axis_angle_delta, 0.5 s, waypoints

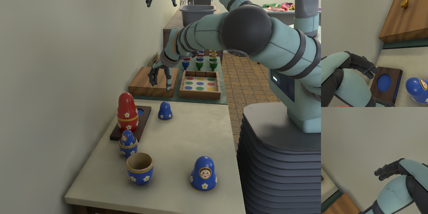R 533 -225 404, 0 0 -100, 100 0 0, 81, tips 13 -10 103, 18 89 104, 3 90 105. L 538 -40 151, 1 0 -100, -71 70 -1, 55, tips 13 -6 105, 20 -73 105, 5 -73 105. Base. Camera 531 755 508, 1 -87 -49, -100 -1 -1

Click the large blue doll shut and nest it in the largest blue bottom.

right position: 0.1 0.0 0.0
left position: -1.5 -2.9 -5.6; rotation: -0.29 0.96 0.01 0.3; gripper: 5.5; thumb: 0.0 0.0 0.0; index: 0.0 0.0 0.0; middle: 0.0 0.0 0.0
base: 0.0 0.0 0.0
